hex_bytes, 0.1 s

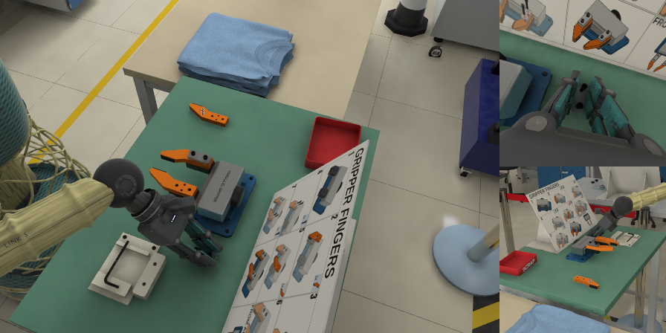R -73 757 332, 62 75 -23, -35 0 -94, 21. Camera 787, 2 81 59, 100 -2 0

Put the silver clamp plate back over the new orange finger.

800800800800800800FFA
